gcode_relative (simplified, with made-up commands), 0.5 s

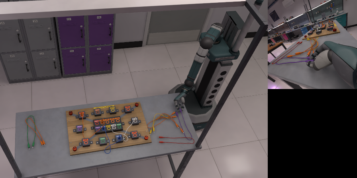R 491 518 28, 3 86 -50, 100 -3 0, 0, tips 16 36 124, 16 58 125, 7 45 63. Base. Camera 1335 1668 1846, -22 -60 -77, -97 24 10

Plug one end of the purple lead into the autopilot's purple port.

G91 G1 X30.2 Y-74.3 Z1.7 A-0.1 B0.0 C-6.9 S0.0
M100 (thumb) -0.3 -2.5 0.5
M100 (index) -0.9 3.0 0.8
M100 (middle) 0.0 0.0 2.3
